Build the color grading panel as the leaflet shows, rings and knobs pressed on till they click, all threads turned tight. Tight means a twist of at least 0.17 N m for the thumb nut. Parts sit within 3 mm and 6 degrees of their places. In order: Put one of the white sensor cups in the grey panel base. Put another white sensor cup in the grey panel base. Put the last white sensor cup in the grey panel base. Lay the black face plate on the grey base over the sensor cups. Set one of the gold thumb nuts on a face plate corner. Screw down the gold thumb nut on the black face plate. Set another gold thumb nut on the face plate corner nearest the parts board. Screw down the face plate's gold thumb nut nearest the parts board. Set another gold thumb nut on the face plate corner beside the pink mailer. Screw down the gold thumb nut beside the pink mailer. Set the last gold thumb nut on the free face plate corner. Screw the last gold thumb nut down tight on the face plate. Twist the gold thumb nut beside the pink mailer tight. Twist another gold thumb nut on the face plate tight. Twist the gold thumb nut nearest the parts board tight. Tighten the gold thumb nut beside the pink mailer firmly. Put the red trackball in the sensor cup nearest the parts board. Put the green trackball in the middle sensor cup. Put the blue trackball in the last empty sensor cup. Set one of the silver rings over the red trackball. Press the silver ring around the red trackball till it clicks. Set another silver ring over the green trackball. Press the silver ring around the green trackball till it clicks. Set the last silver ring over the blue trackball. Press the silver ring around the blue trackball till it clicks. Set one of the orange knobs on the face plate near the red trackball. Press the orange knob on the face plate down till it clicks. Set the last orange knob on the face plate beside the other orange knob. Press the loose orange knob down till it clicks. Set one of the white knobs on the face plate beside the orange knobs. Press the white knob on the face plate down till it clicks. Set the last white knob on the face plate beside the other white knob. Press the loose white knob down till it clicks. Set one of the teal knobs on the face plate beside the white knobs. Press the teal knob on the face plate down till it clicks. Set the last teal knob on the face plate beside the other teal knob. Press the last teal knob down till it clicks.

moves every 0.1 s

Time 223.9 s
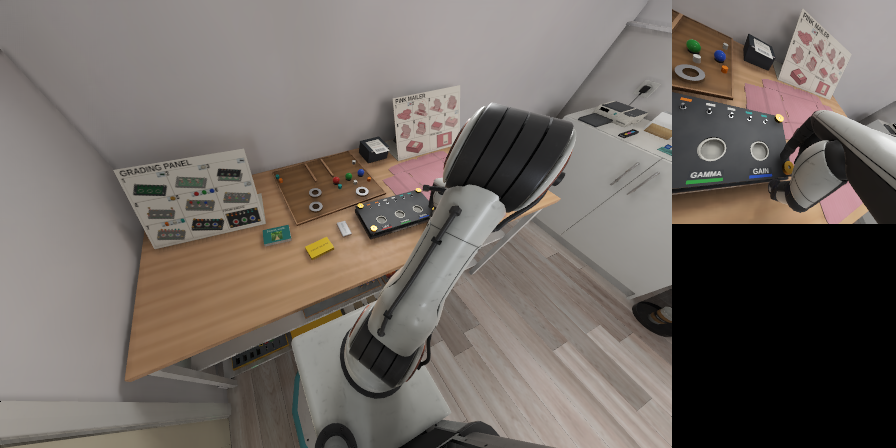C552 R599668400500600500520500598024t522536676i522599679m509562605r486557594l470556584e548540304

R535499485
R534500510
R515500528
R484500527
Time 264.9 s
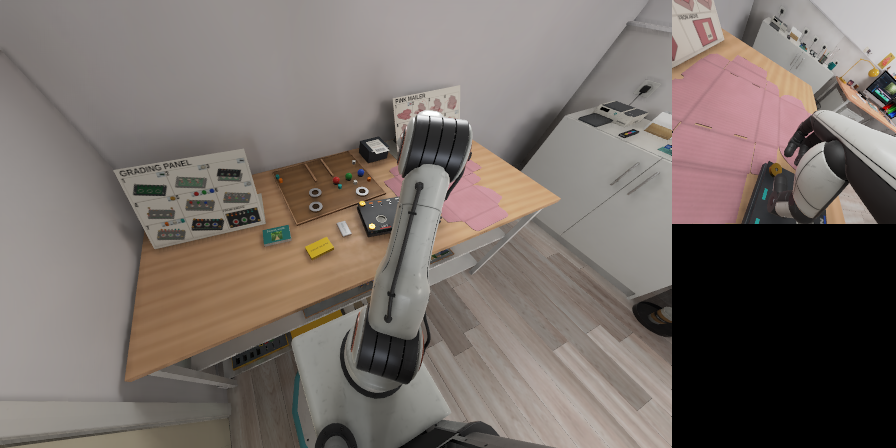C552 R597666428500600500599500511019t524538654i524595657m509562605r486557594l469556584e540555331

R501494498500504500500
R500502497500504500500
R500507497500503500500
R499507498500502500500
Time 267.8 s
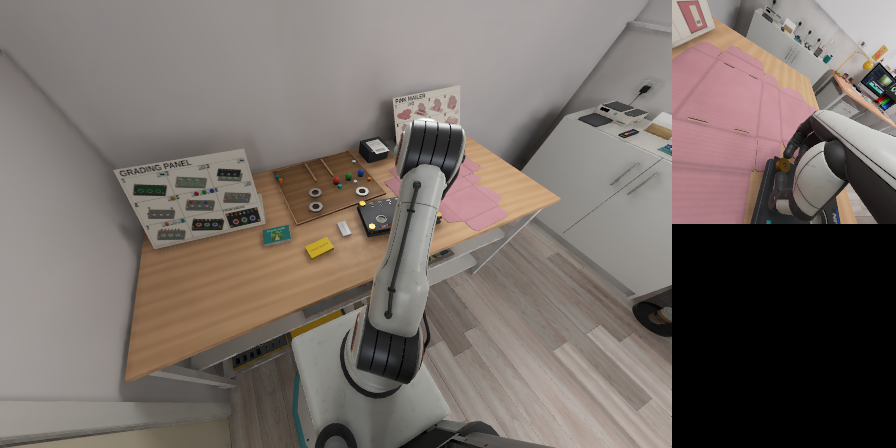C552 R598675428500600500600500505013t524542654i524591657m509562605r486557594l469556584e541559335

Rt500497501i501495500
Ri501495500
Rt500499500i500499499
R499500499t501509497i501491495m500500498r500501498l501500499
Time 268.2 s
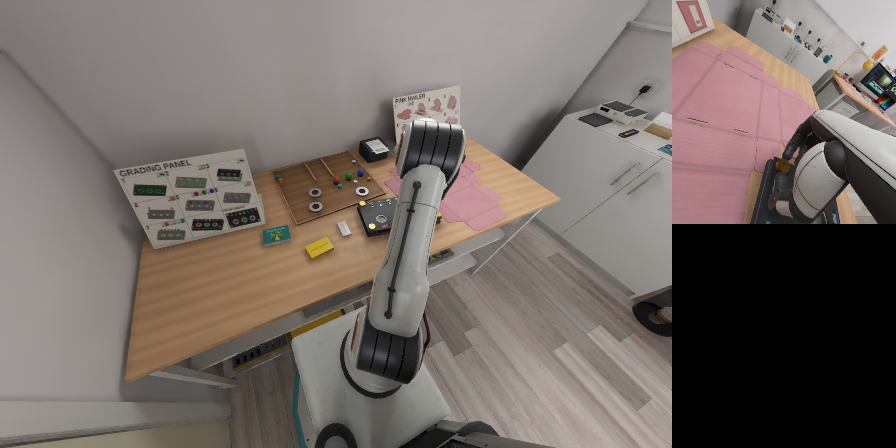C552 R598675428500600500600500505013t524541654i525588657m509562605r486557594l469556584e541559335

Rt502519493i503483490m500499495r500500496l501501496
Rt503524490i505476486r500500496
Rm500500495r500500496l501501496
Rt503524490i505475486m500500495r500500496l501501497
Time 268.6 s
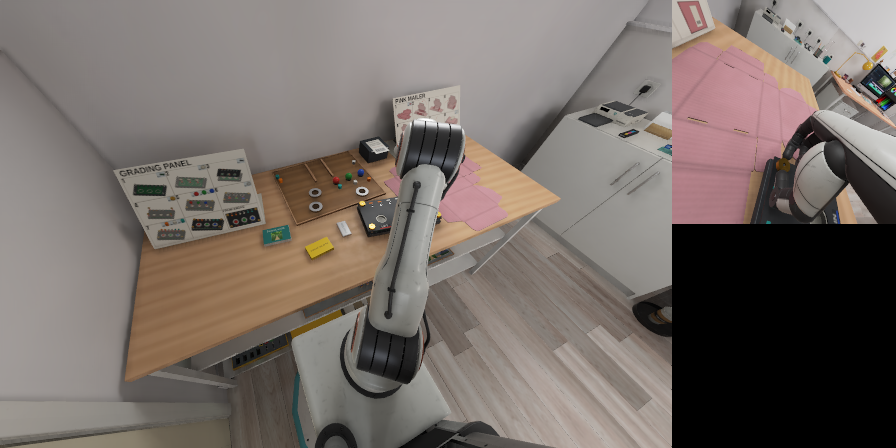C552 R598675428501600500600499506009t524544653i525587657m509561599r486557589l470557579e541559335

Rm500500496r500500496l500501497
Rm500500496r500501496l500501497
Rm500500496r500501496l500501497
Rm500500496r499501496l500501497
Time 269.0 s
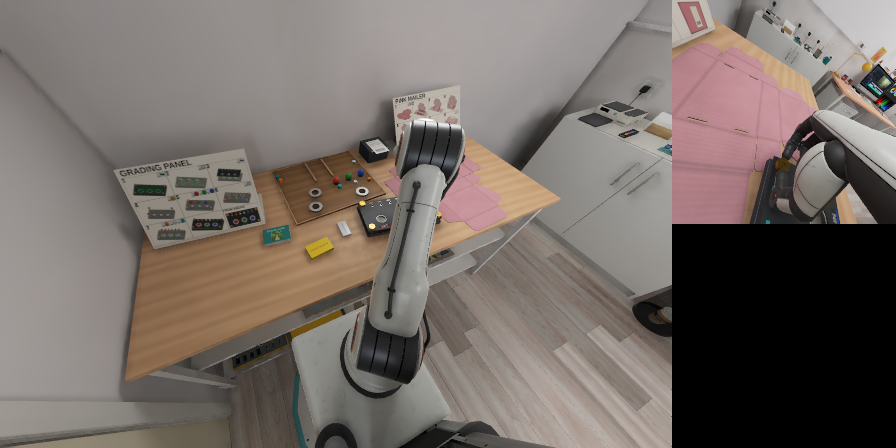C552 R598675428501600500600499506009t524544654i526588657m509561593r486558583l470558575e541559335

Rm500501497r499501497l500501497
hold
Ri504474485m500502498r500502498
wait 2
R499500499500508501500r499502499
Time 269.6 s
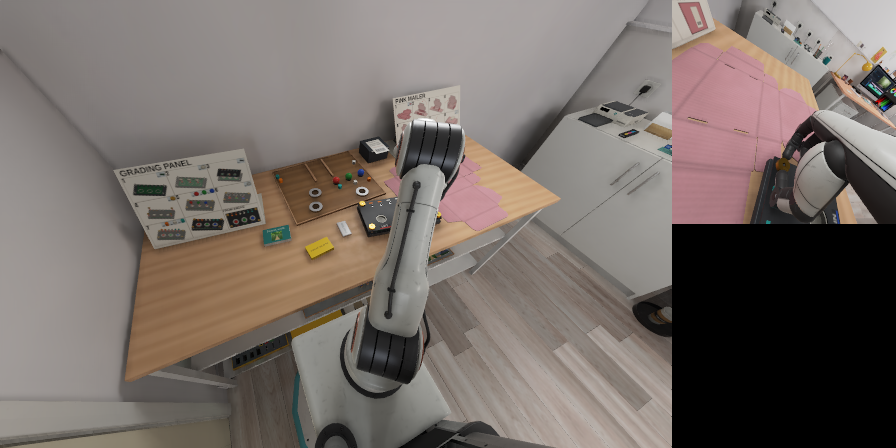C552 R598675428501600500600499506010t524544654i525588657m509564589r486560580l469559573e541559335

R499500499500516501500
R498500499500520501500
R498500498500520501500
R500499498500496500500
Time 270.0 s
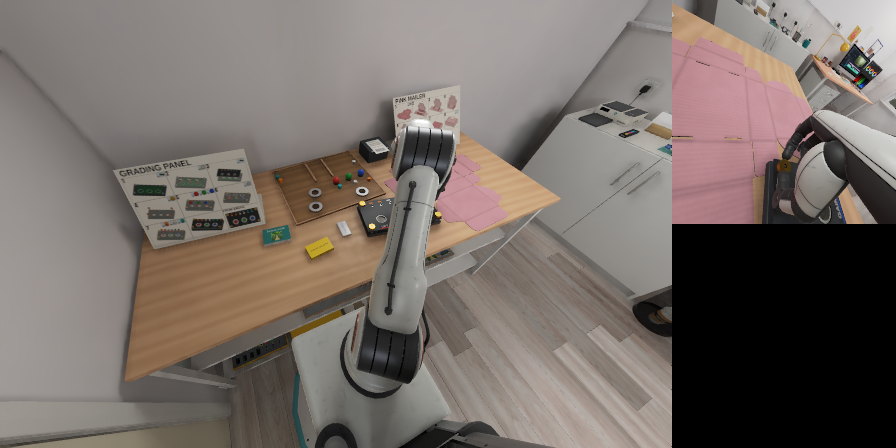C552 R598675428502600500598498481010t519544654i526588657m509564589r485561580l469559573e541565340

Rt509523489i504474485
hold
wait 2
Rt504517493i502481490
Rt501505498i500494497
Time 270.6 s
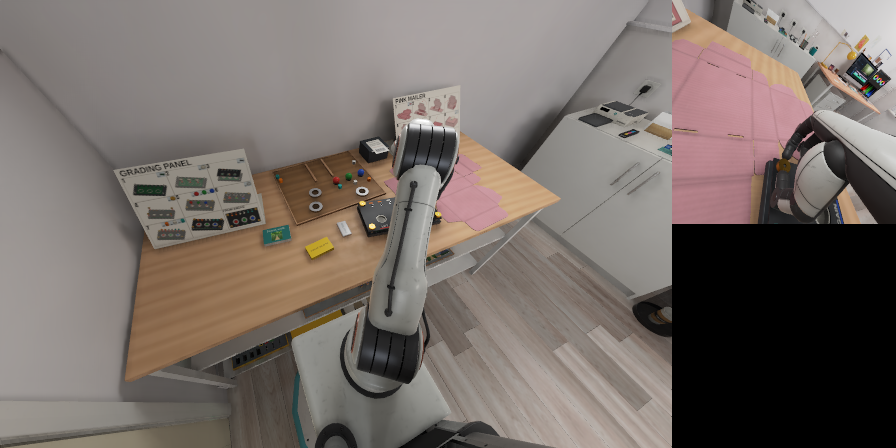C552 R598675428503600500600497492011t522544654i525588658m509564589r485561580l469559573e541562337

Rt500499500i501500500
R499499498t501499500i501501500
Rt501498500i501502500
Ri500503500
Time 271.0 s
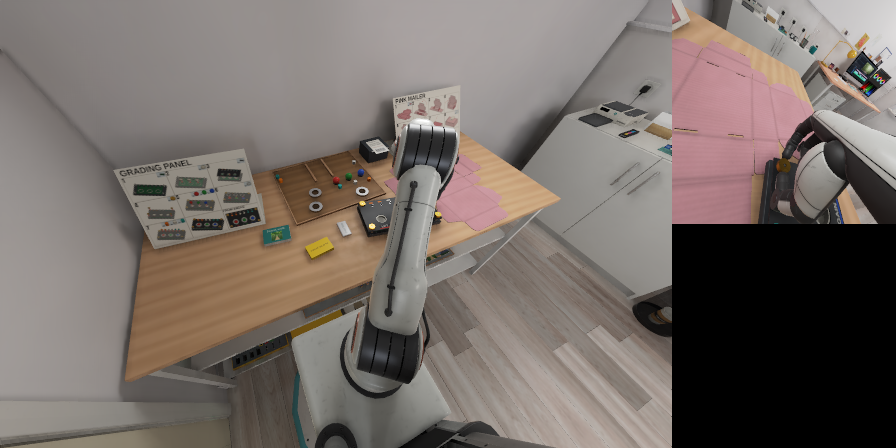C552 R598675428502600500600498492013t522542654i526589658m509564589r485561580l469559573e541562337

Rt500494501i499508499m500499503r500499502l500499502
Rt501493501i498506499m500499508r501496505l501497504
Rt501493501m500498510r500497509l501496505
Rt502495501i499500500m500499510l501497505
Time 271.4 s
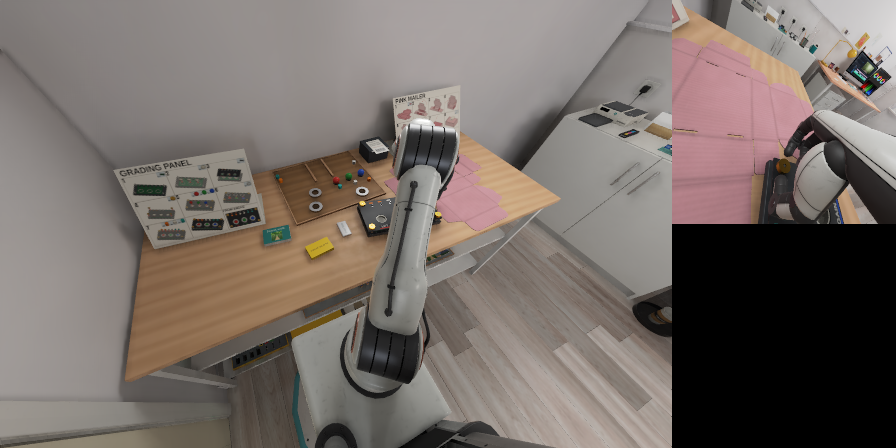C552 R598675428501600500600499491022t523535654i524596657m509562597r486557585l469556577e541562338

Rm500500507r500499505l501500507
Rm500501504r500500503l500501505
Rt501499501m500500502r500500503l500501504
Rt501500501r500500503
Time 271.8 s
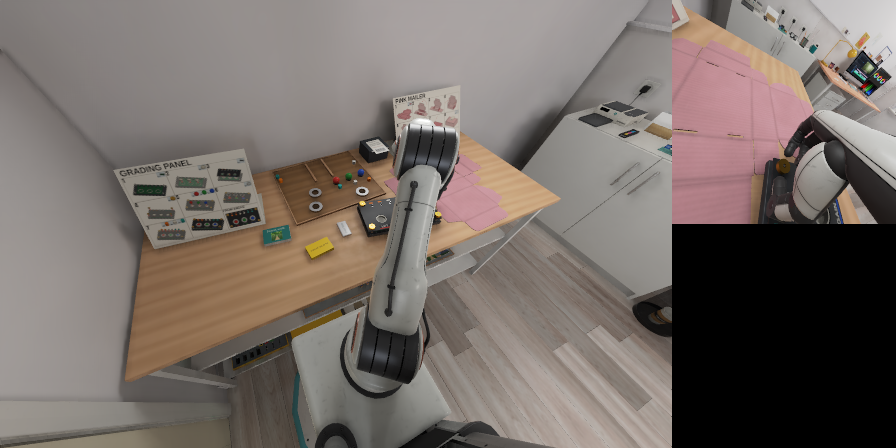C552 R598675428501600500600499491024t524534655i524596657m509562605r486557592l469556584e541562338

R499498499
R499493499t501501501
R496486496t500501500
R487477489t500503500
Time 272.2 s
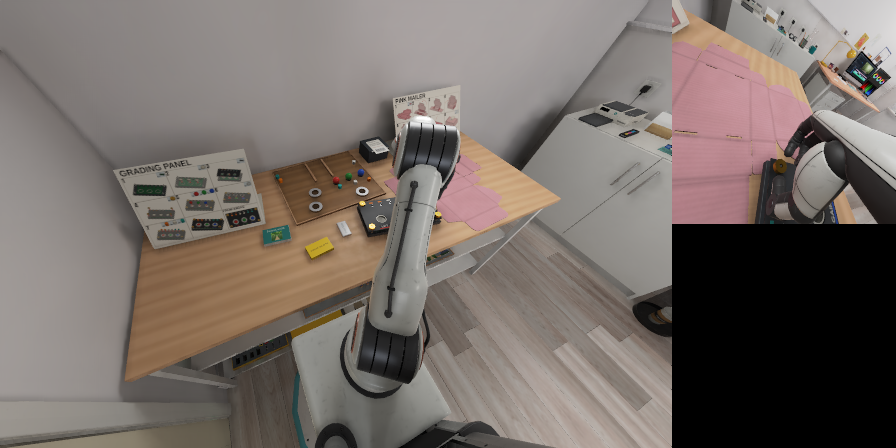C552 R596671427502600500600499491023t525535655i524596657m509561605r486557593l469556585e540560336

R476474481t499503499
R466478474m499500501
R460486469
R457493467499501501500
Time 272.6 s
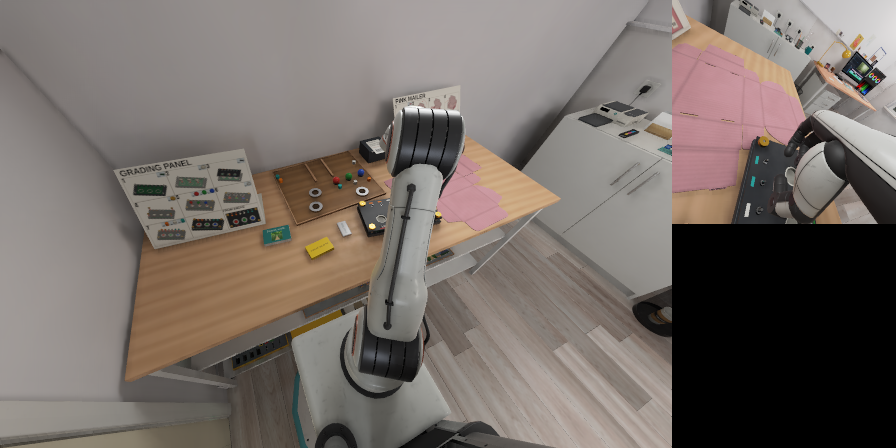C552 R582663416502600501600498491020t524537655i524596657m508561606r486557593l469556585e534550326

R456496466
R456498466
R456499466
R456499466499501502500
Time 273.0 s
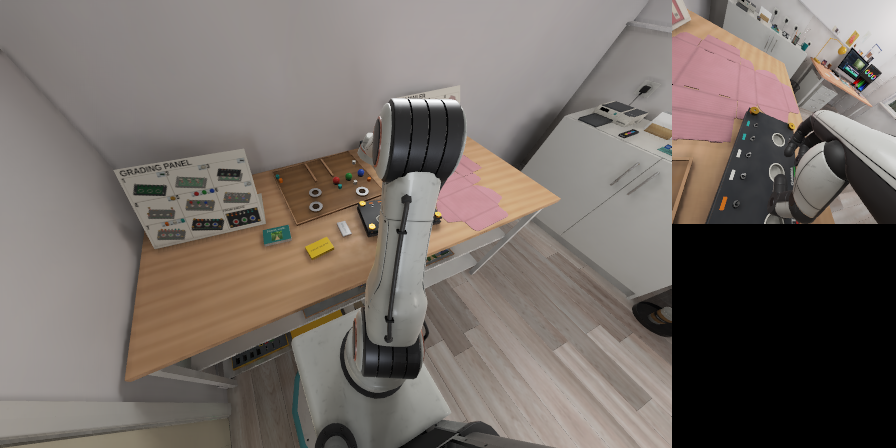C552 R563663402502600501600498490020t524537654i524596657m508561606r486557593l469556585e526542315

R456500467
R456501467
R458503468
R461505470499501502500
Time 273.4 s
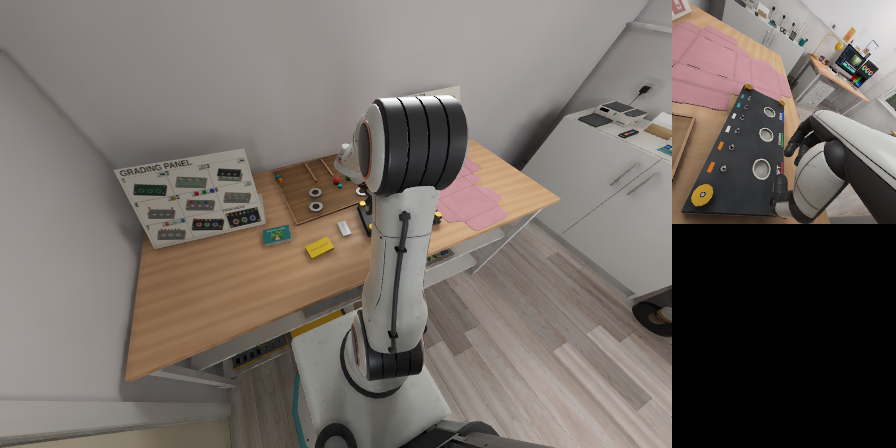C552 R544663388501600501599499490020t524537654i524596657m508561606r486557593l469556585e521537305

R467508475
R479510483
R490509492
R496506497
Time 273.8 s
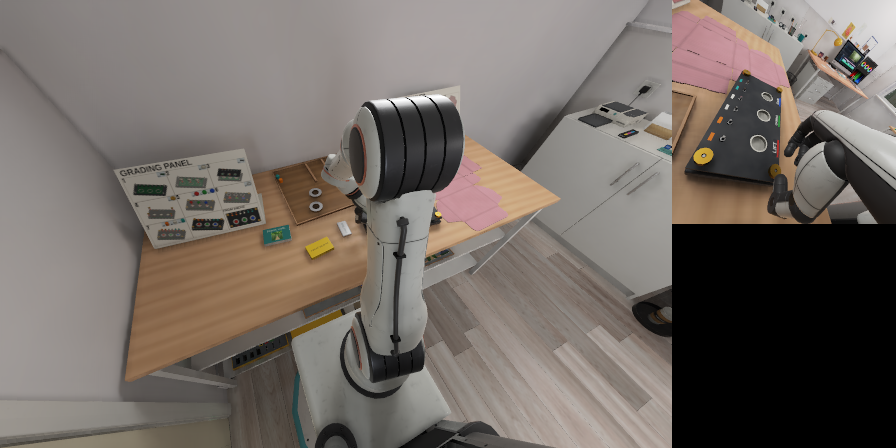C552 R536667382500600501599500489020t524537654i524596657m508561606r486557593l469556585e518537303

hold
hold
hold
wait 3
R500500499
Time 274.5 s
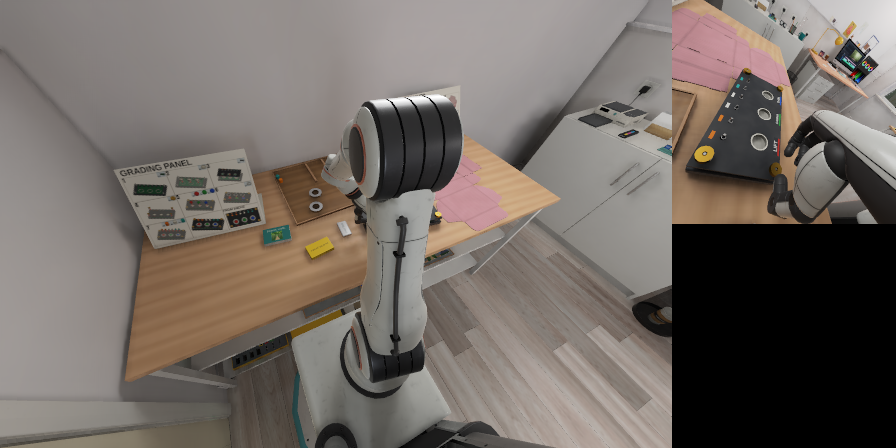C552 R536668382499600500599501489020t524537654i524596657m508561606r486557593l469556585e518537303

hold
hold
R500503500
R500508500
R500512500500499499500
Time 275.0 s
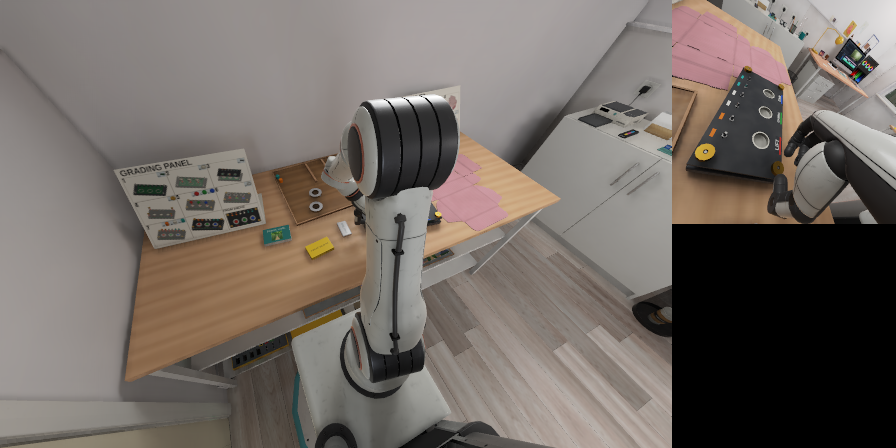C552 R536670382499600500599501489020t524537654i524596657m508561606r486557593l469556585e518537304

R500513500
R500512499
R500508499
R500504499
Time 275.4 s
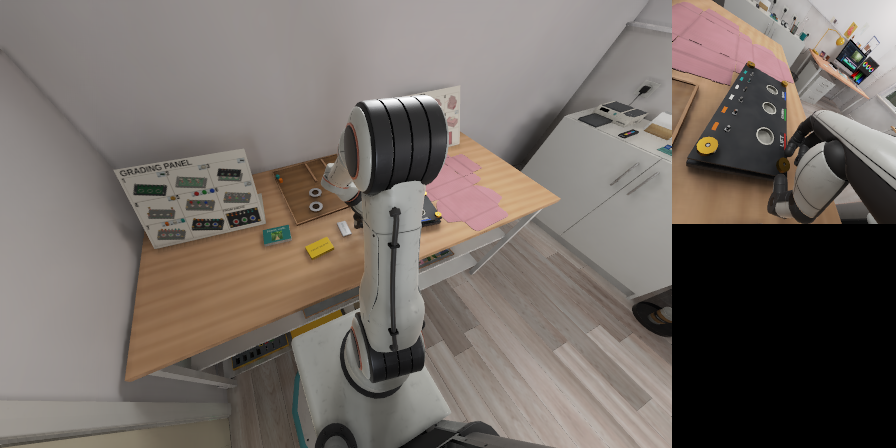C552 R536675382500600500599500490020t524537654i524596657m508561606r486557593l469556585e517539308

hold
hold
Rt501504500i501495500
hold
Ri500495500
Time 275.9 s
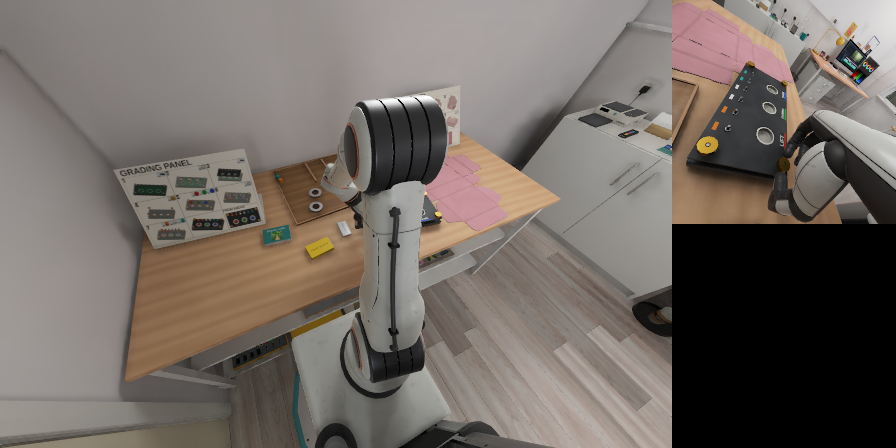C552 R536675382500600500599500490014t525541655i525591657m508561606r486557593l469556585e517539308

Rt500502500i500495500
Rt500502500i500495500
Rt500503500i501495500
Rt500503500i500499500
Rt500504500
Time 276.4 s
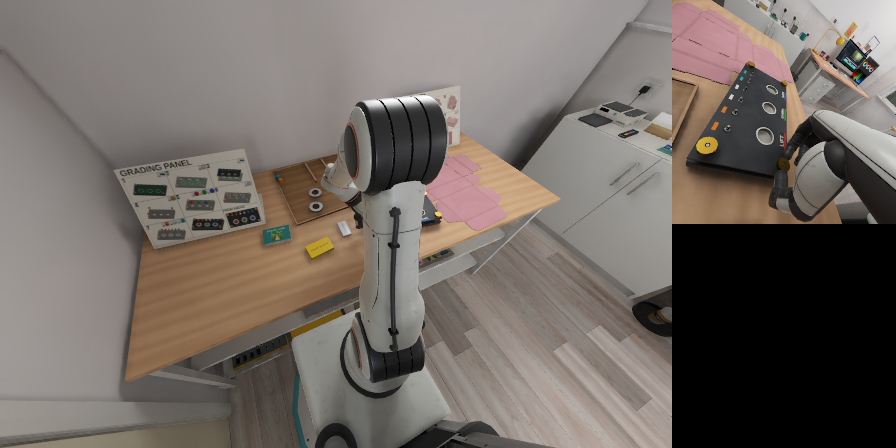C552 R536675382500600500599500490009t525544655i525588657m508561605r486557593l469556585e517539308

Rt500503499i500495498m500501499
Rt501512494i502485493m501500496r500501497l501500497
Rt502520490i504477488m501500495r500500496l501501496
Rt503523489i505476486m500500495r500500496
Rt503524489i505476487m500500495r500500496l501501496
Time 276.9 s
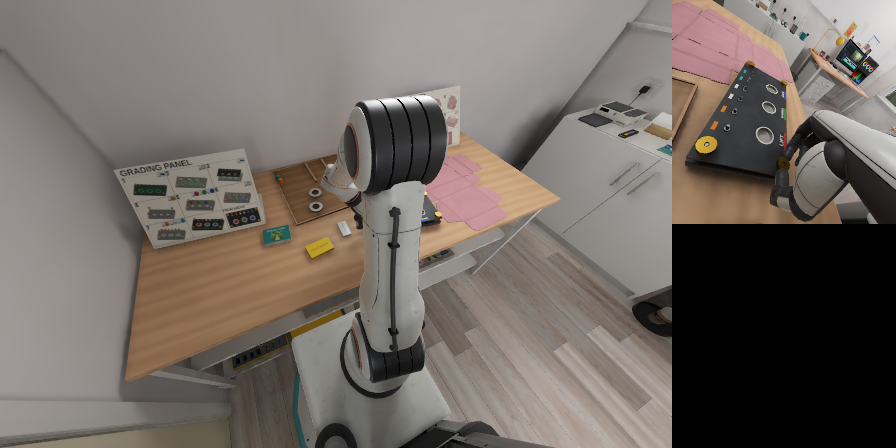C552 R536675382500600500599500490006t524546654i525585656m509562600r486557589l470557581e517539308

Rm500500496r500500496
Rm500500496r500501496l501501497
R500499501m500500496r500501496l500501497
Rm500500496r500501496l500501497
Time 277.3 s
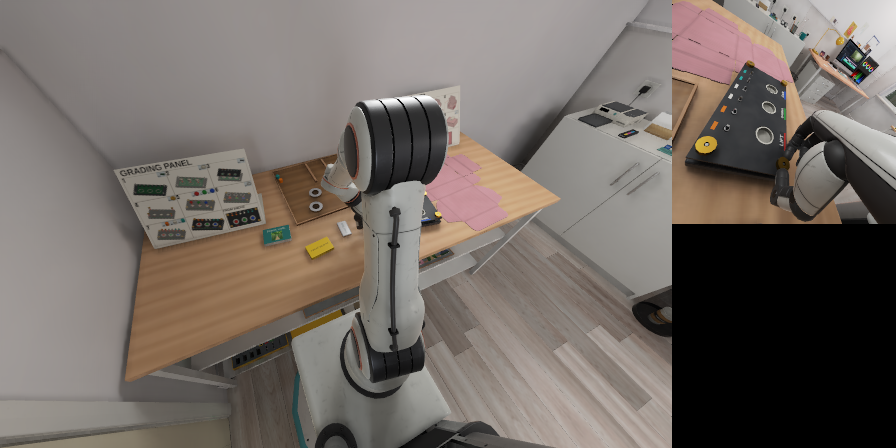C552 R536675382500600500599500490005t524547654i525585656m509562594r486558584l470558577e517539308

Rm500501496r499501496l500501497
hold
Rm500502498r499502498l500501498
hold
hold
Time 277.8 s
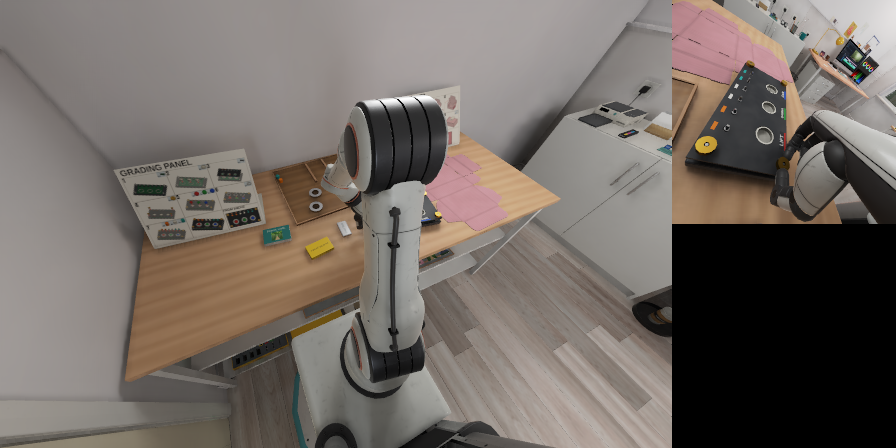C552 R536675382500600500599500490006t524547654i525585656m509564590r485560580l469560573e517539308

R500499501500508500500m500500499r500502499
R499499501500516500500
R499499501500519500500
R499499501500519501500
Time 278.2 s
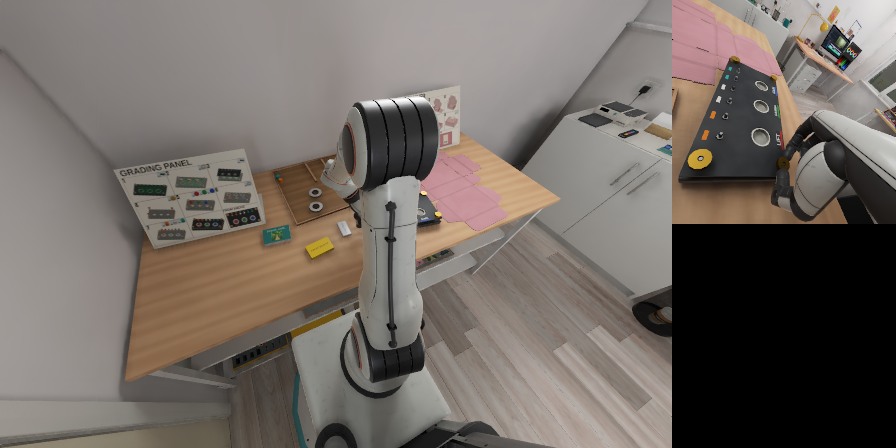C552 R535675382500600500596500471006t523547654i525585656m509564589r486561579l469560573e517541312

R499499501500516501500
R500499501500513500500
R500499500500513500500
R500499500499512500500
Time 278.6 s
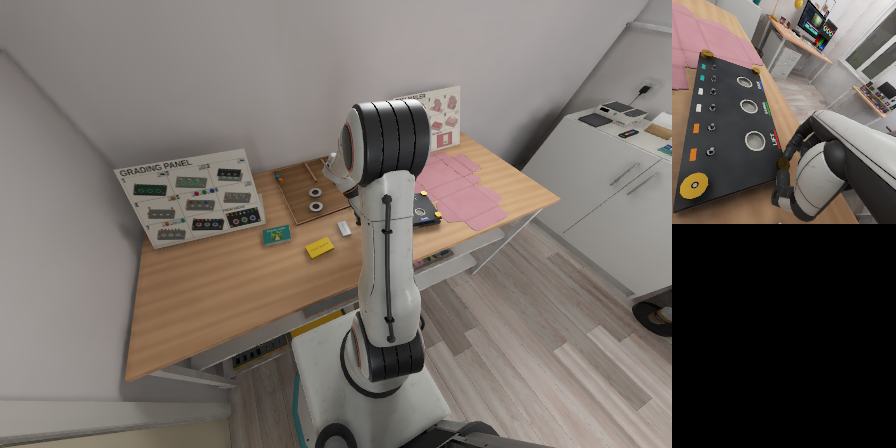C552 R535675382500600500587500451006t522547654i525585656m509564589r486561579l469560573e517543317

R500499500499512500500t506522489i505478488
R500499500500512500500t505518492i503482491m500501499r500501498l500500499
R500499499501512501500t505513494i503486494m500501498l500500498
R500499499500512501500i503487494m500501499l500500499
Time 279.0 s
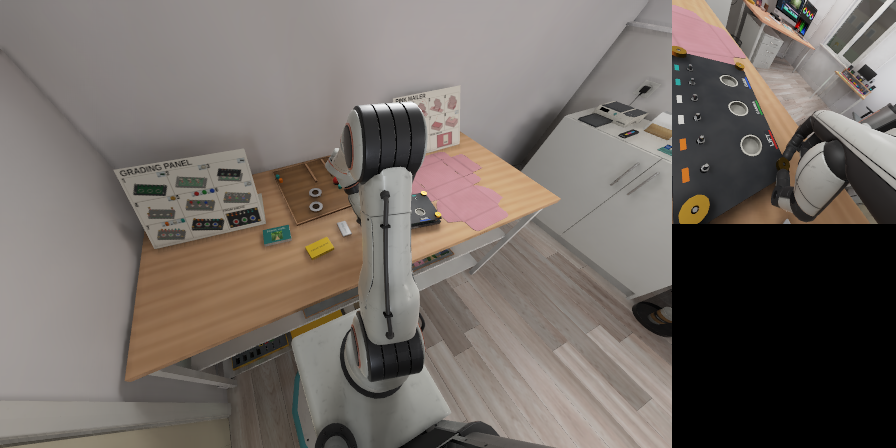C552 R535675382500600500577500436007t523546654i525585656m509565588r486562578l468560571e518546320

R501500499500509500500t505516493i503484492r499500500
R501500500500506500500t505519492i503482491m500499501l501500501
R500499499500504500500t505521490i503480489r500500501
R500499499500504500500t506524489i504478488
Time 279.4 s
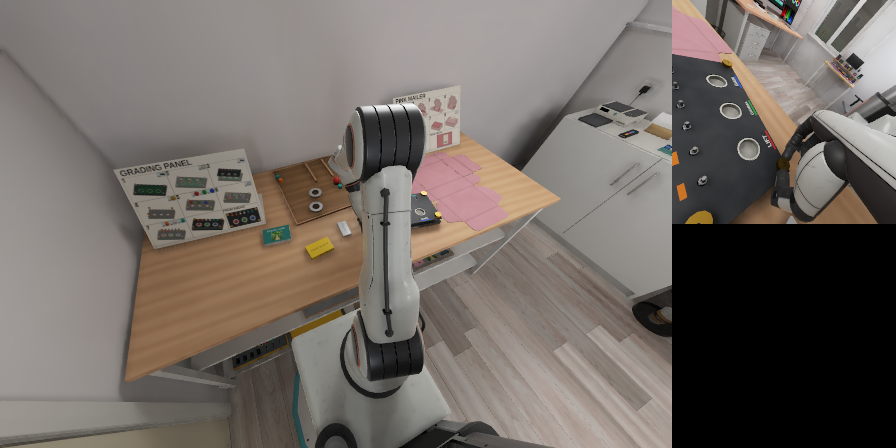C552 R535675382500600500570500429007t523546654i525584656m509564588r485562578l468560572e518547322

R500500499500504501500t506525488i505477487m500500501
R501499500500504501500
R501499500500504500500
R500499499500505500500
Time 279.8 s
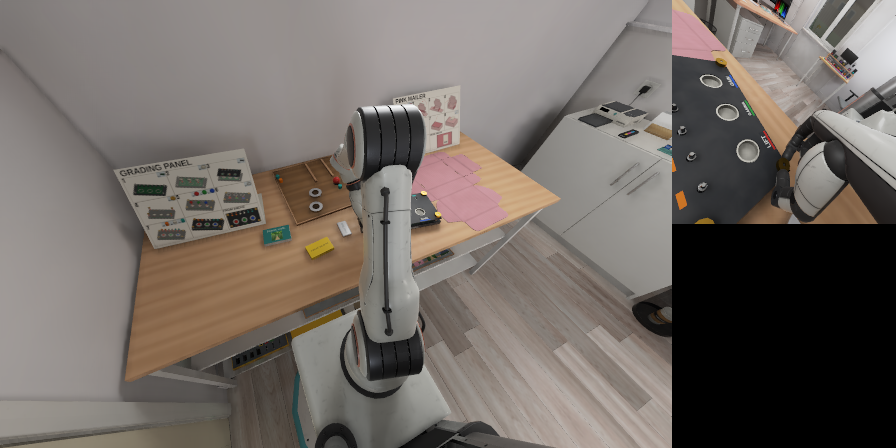C552 R535675383500600500566500425007t522546654i525584656m509564589r486562579l469560572e519548324

R500499499500505500500
R500499499500504500500
R500499499500504500500
R500499499500505500500
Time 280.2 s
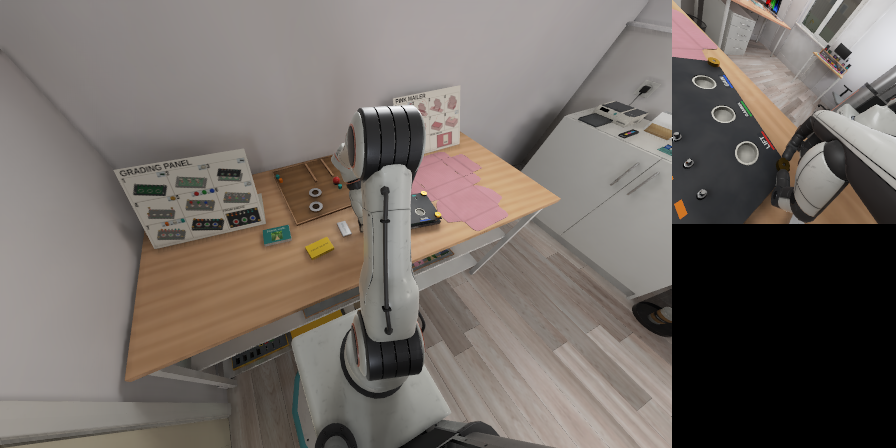C552 R535675383500600499561499421007t522546654i525584656m509564589r486562579l469560572e519548325

R500499499501508500500
R500499499501511500500
R500499499500510501500
R500499499500508501500
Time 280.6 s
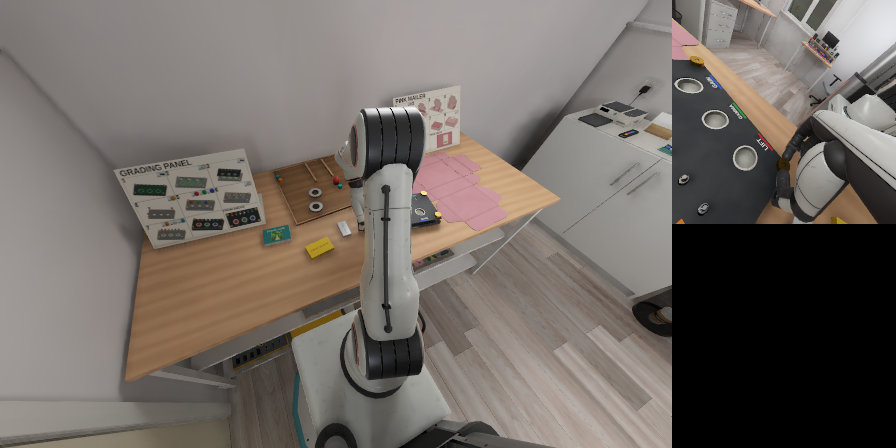C552 R535675383500600500551500414007t522546654i525584656m509564589r486562579l469560572e520550326

hold
R500499499
R500499499500500500500t509525488i505478488
hold
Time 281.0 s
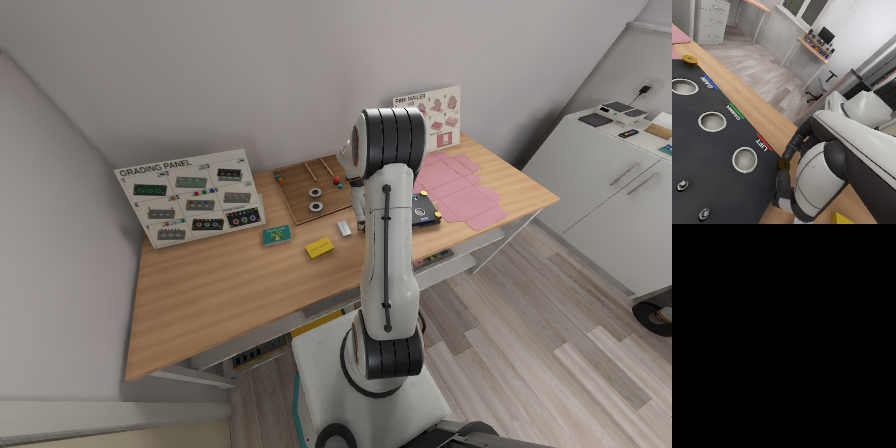C552 R535675383500600500548500412007t522546654i525584656m509564589r486562579l469560572e520550327

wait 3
Rt507523489i504480490
Rt504511496i502490496
Rt500499500i500499500
Rt500499500i500501500
Rt500499500i499501500
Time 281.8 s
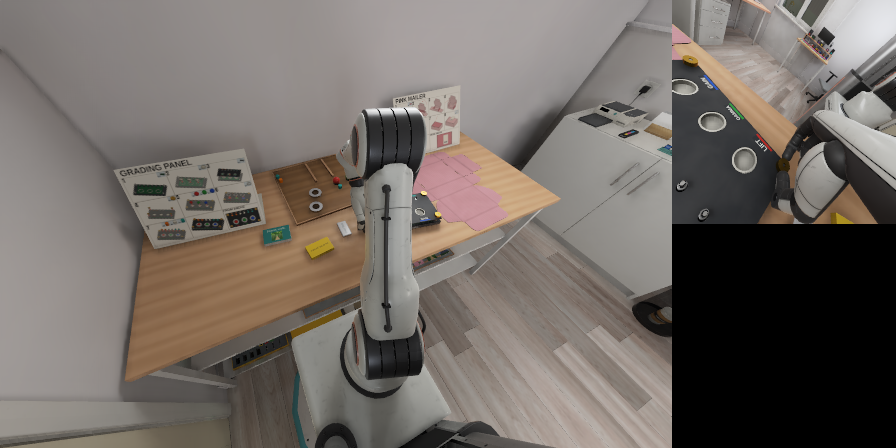C552 R535675383500600500548500412010t521543654i525585657m509564589r486562579l469560572e520550327

Rt501499499i500502499
Rt501497499i500503499
Rt501491502i499510499m500498507r500497506l501498505
Rt501493500i499508500m500499508r500498505l501496507
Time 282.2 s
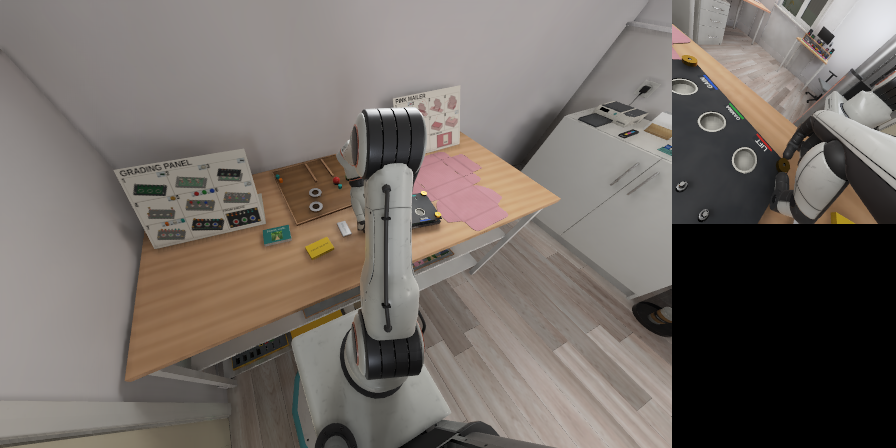C552 R535675383500600500548500412016t522539654i525591656m509563591r486560581l469559573e520550327

Rt501498500m500500508r500497509l502496506
Rm500500508r500499506l501497505
Rt501502500m500499507r500500505
Rm500499505r500500503l500500503
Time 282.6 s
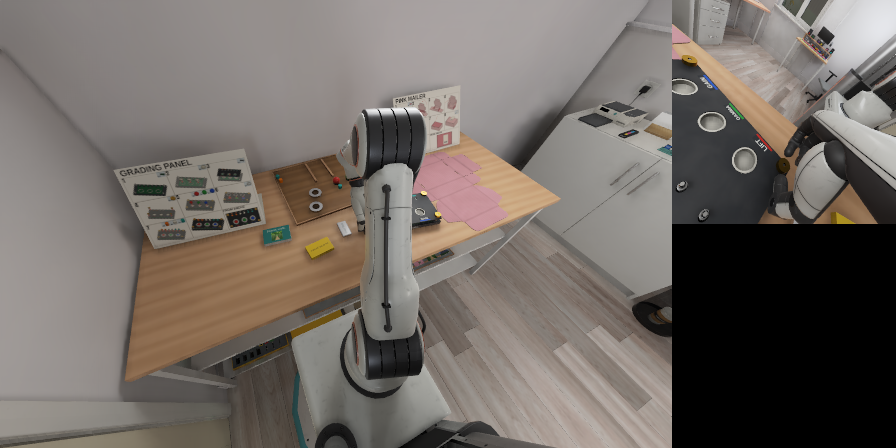C552 R535675383500600500548500412020t523537654i524595656m509562603r486558590l470554581e520550327

Rr500500503
Rm500500502l501501502
R500496499r500499502l501501502
R500491500
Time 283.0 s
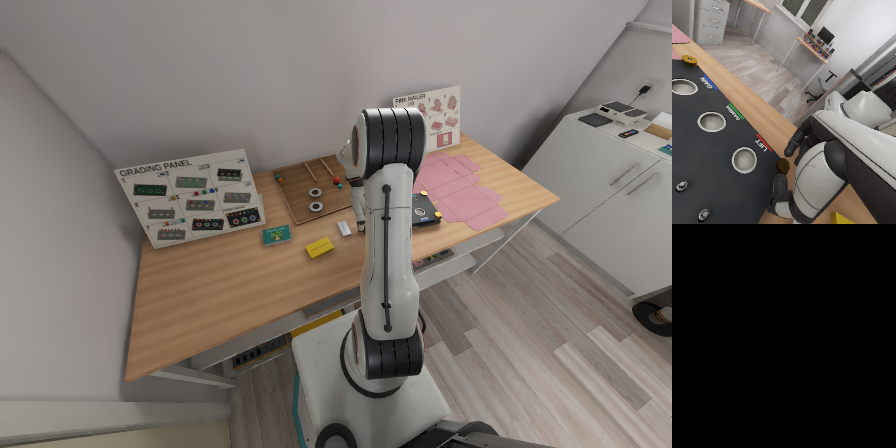C552 R535674383500600500548500412020t524538654i524595656m509562606r486558593l470555584e520550326

R500489501500497500500l500500501
R500490502500494500500
R500491503500489500500
R500491504500485500500
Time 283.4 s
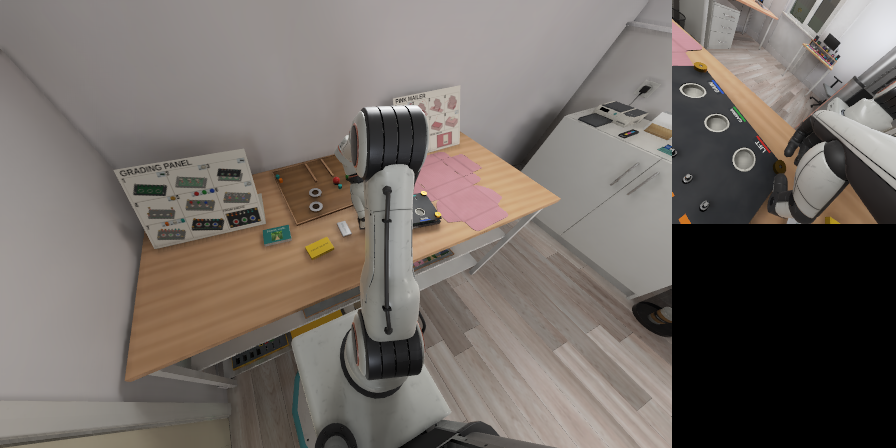C552 R534670384500600500556500417019t524538654i524595656m509562606r486557594l470555585e520548324

R500491504500483500500
R499491503501482500500
R499492504501482500500
R499492505500483499500
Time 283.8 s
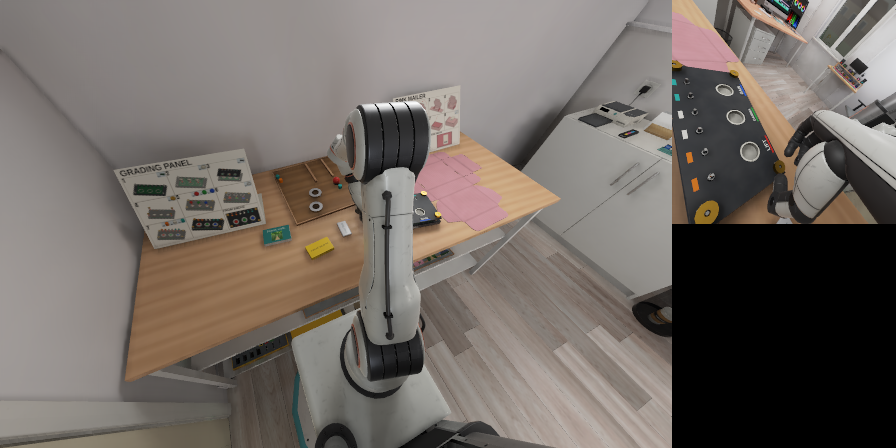C552 R534667386499600500576501435019t524538654i524595656m509562606r486557594l470555585e518545319

R499493508500483499500
R499494510501482500500
R499495511500482500500
R499495511500483500500
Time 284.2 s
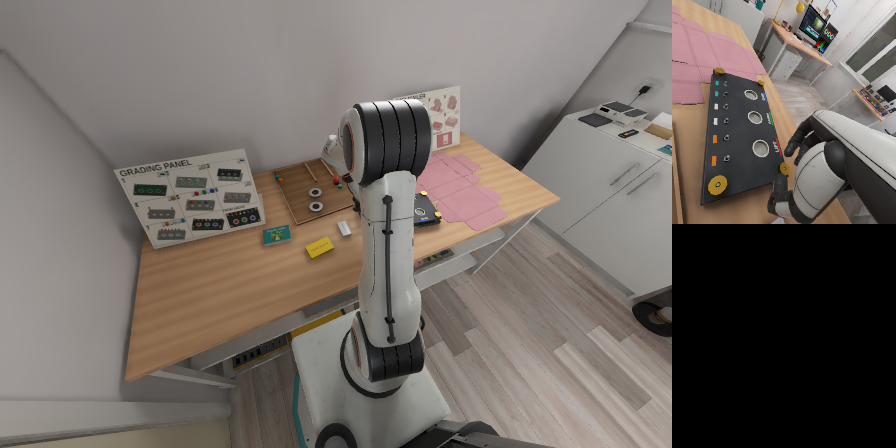C552 R534664390500600500590500457019t524538654i524595656m509562606r486557594l470555585e517543316

R498495511501483500500
R498495511501482500500
R499496511501482500500
R499497512501482500500
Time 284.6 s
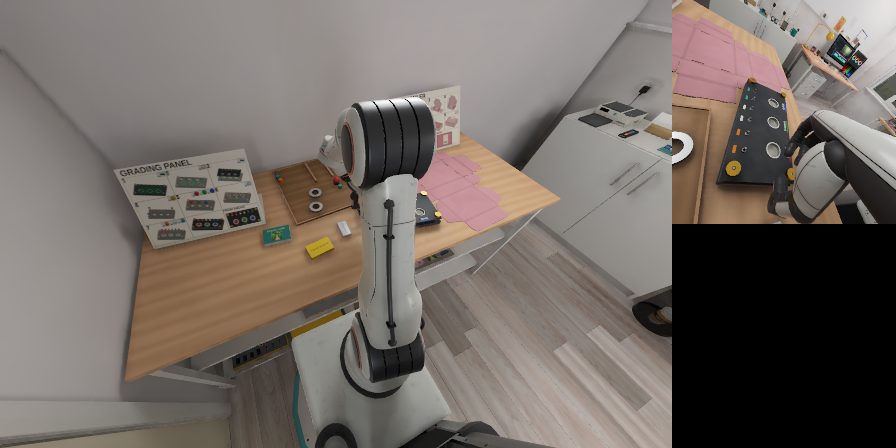C552 R533663396500600500599500483019t524538654i524595656m509562606r486557594l470555585e517541312

R499499511501483500500
R498500512501483500500
R498499512501483500500
R499499512501482500500
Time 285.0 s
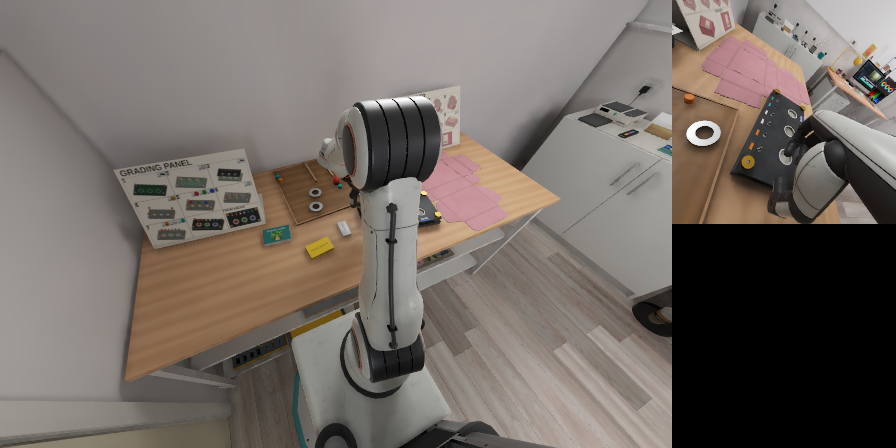C552 R532663401500600500600500510019t524538654i524595656m509562606r486557594l470555585e517540310

R499499512501482500500
R499500511500483500500
R499501510501483500500
R499502509501483500500
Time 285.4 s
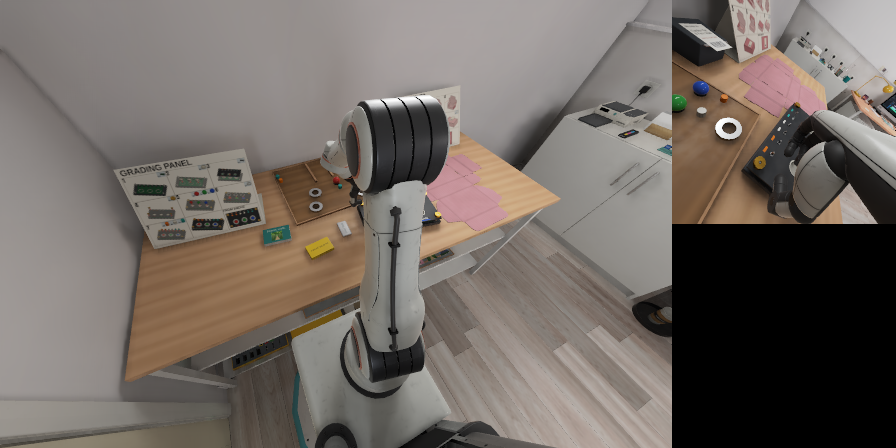C552 R531663407500600500593500536019t524538654i524595656m509562606r486557594l470555585e518539308

R499502507501483500500
R499502508501482500500
R500502507501482501500
R500502508501482501500
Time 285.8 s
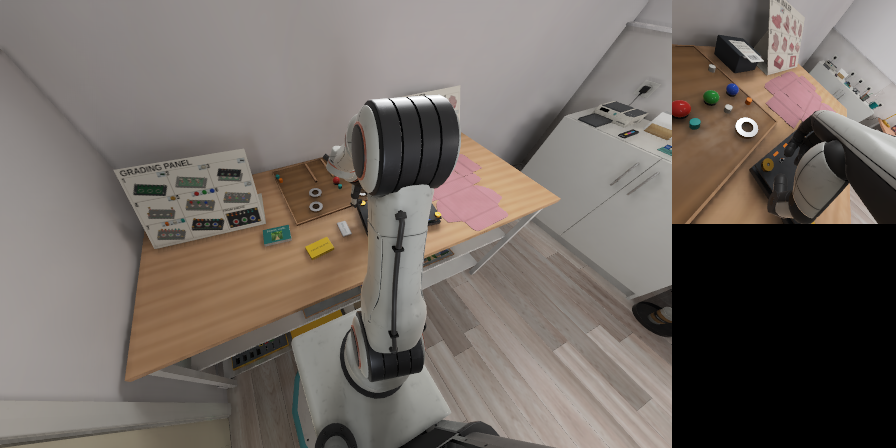C552 R531664410500600500580500560019t524538654i524595656m509562606r486557594l470555585e520538305

R500502506501483500500
R499503504501483500500
R500502502501483501500
R500502501500483501500
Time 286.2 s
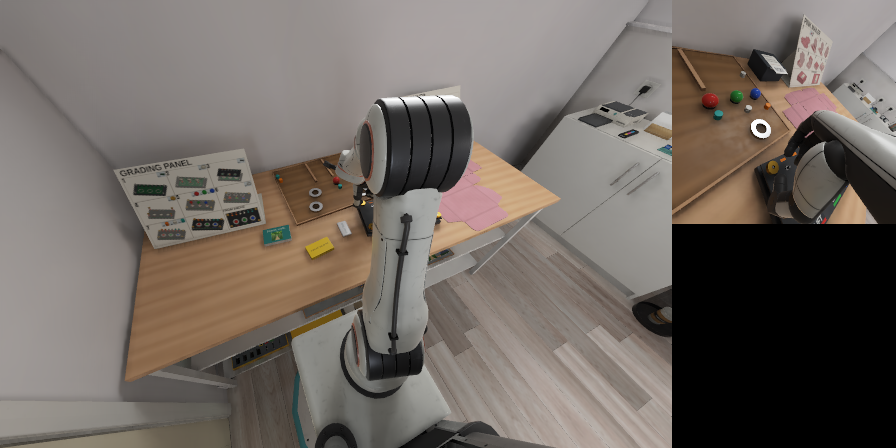C552 R530666413500600500561500579019t524538654i524595656m509562606r486557594l470555585e522537303

R501501501500483501500
R501502500501483500500
R501502500501485500500
R500502500500489501500
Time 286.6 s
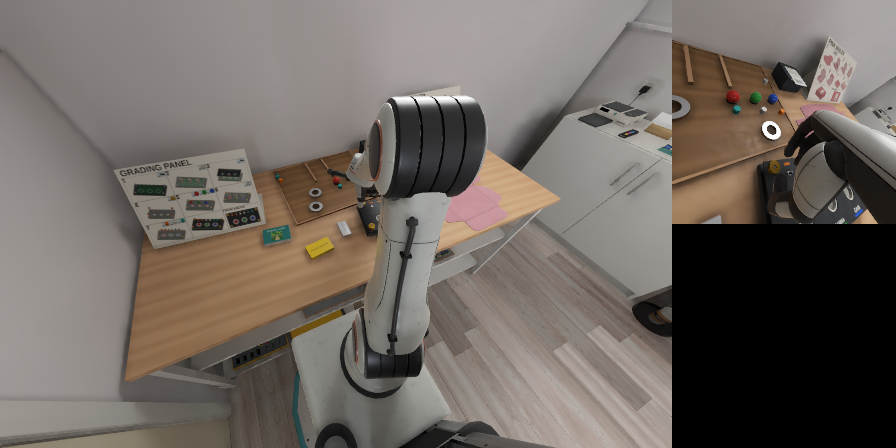C552 R530667413501600500540500592019t524538654i524595656m509562606r486557594l470555585e524536302

R500501500500494501500
hold
hold
hold
hold
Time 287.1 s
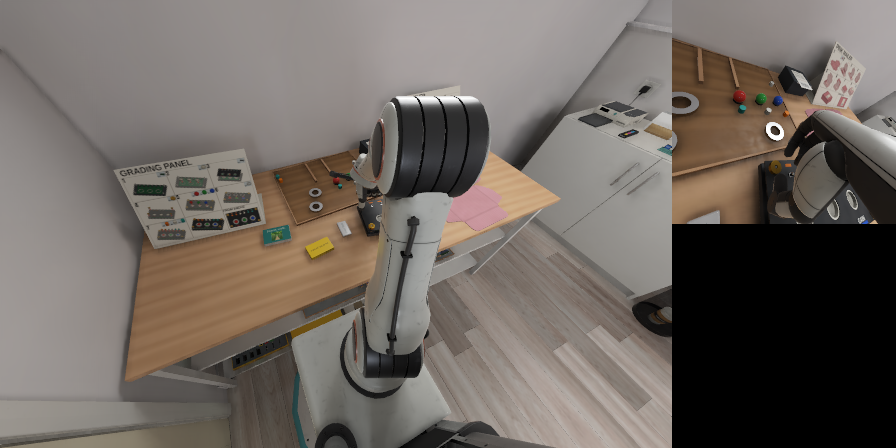C552 R530667413500600500535500594019t524538654i524595656m509562606r486557594l470555585e524536302

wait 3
R500500500
R500504501500499500500
R499508501
R499511501
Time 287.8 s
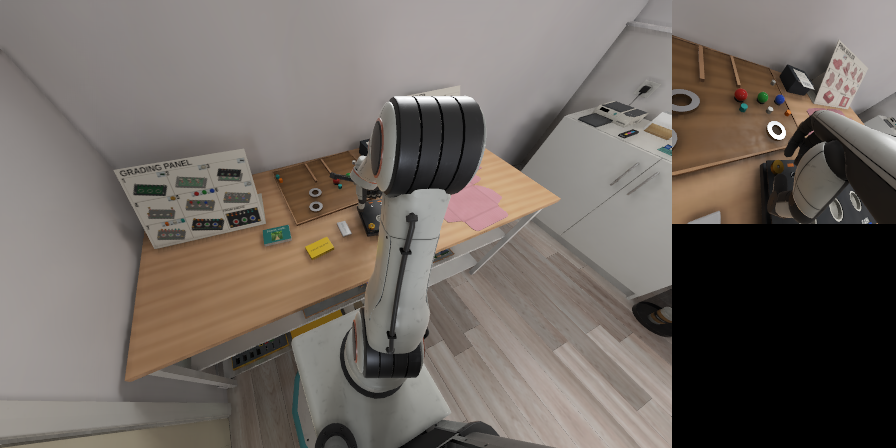C552 R530670414500600500534500594019t524538654i524595656m509562606r486557594l470555585e524537304

R499512501
R500511500
R500508500
R500504500
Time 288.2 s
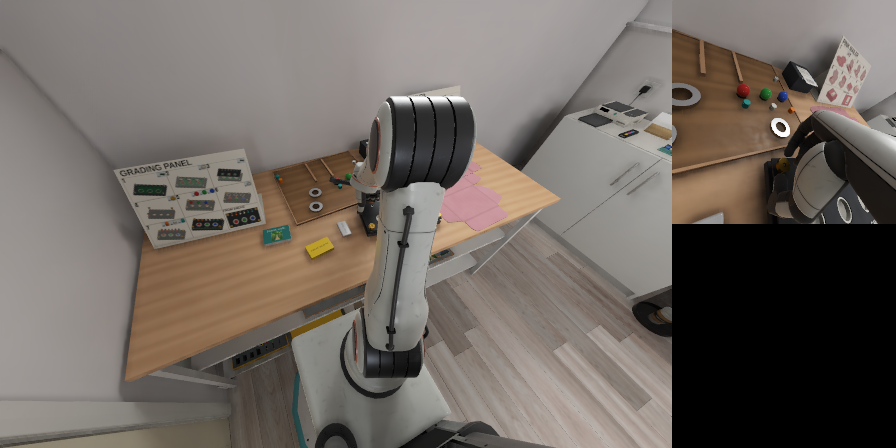C552 R530675414500600500534500594019t524538654i524595656m509562606r486557594l470555585e524538307

hold
hold
Rt500503500i500498500
R501499499t500505500i500496500
hold
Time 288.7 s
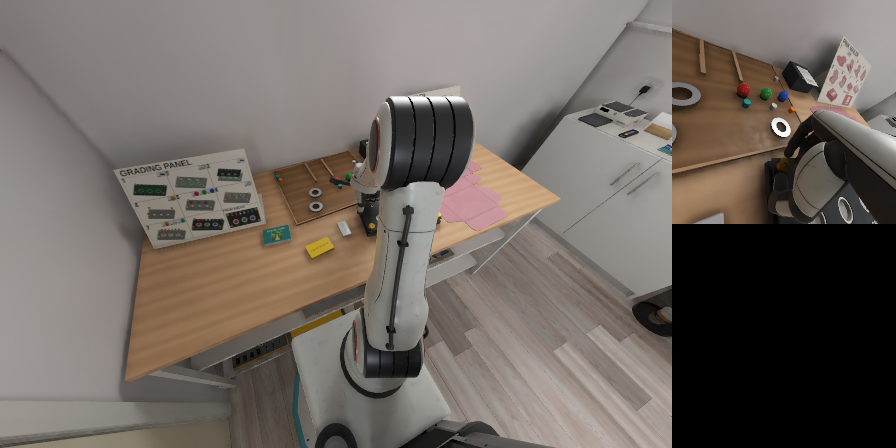C552 R530675414500600500534500594016t524540654i524594656m509562606r486557594l470555585e524539308

Ri500496500
Ri500496500
Rt500501500i500496500
Rt500503500i500496500
